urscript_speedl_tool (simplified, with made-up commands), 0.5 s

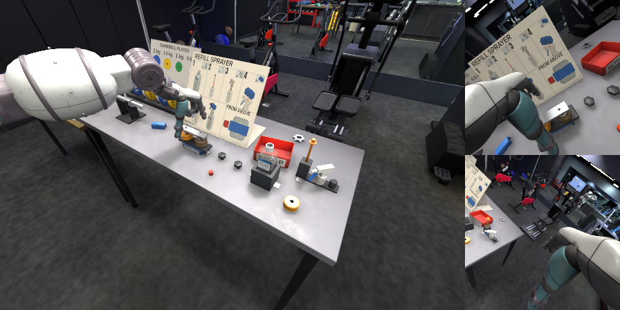R 530 99 122, -1 100 0, 27 0 96, 119, tips 21 -14 152, 30 130 154, 6 130 155. L -149 406 623, 0 100 0, -55 0 -83, 84, tips 21 13 152, 22 -128 153, 9 -55 92. Base. Head 15 42. Camera 1370, 0 67 74, 100 0 0

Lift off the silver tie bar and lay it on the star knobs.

right: speedl(in_tool([0.000, 0.000, 0.000, 0.00, 0.00, 0.00]), a=5)
right: rq_move(0)
right: set_thumb([0.000, 0.000, 0.000])
right: set_index([0.000, 0.000, 0.000])
right: set_middle([0.000, 0.000, 0.000])
left: speedl(in_tool([-0.004, 0.003, 0.052, 0.00, 0.00, 0.00]), a=5)
left: rq_move(110)
left: set_thumb([0.000, -0.026, 0.003])
left: set_index([-0.001, 0.029, 0.004])
left: set_middle([0.000, 0.000, 0.000])
set_base([0.000, 0.000, 0.000])
set_head([0.00, 0.00])
